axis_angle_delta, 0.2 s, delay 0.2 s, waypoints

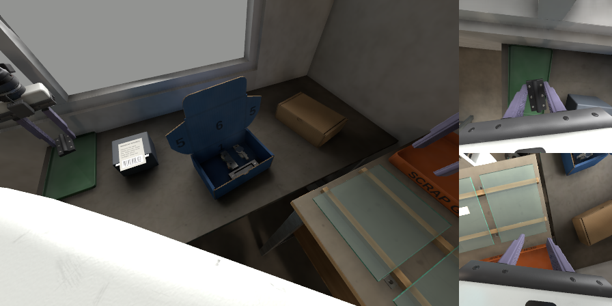R 475 -330 975, 4 9 -99, 93 35 7, 59. L 340 660 851, 0 0 -100, 83 -56 0, 43. Base. Head 17 53. Camera 141 22 1272, 58 18 -80, 30 -96 0

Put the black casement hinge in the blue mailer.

right position: -0.1 0.0 0.0
left position: -0.1 -6.3 1.0; rotation: -0.32 -0.56 -0.76 0.3; gripper: 3.4
base: 0.0 0.0 0.0
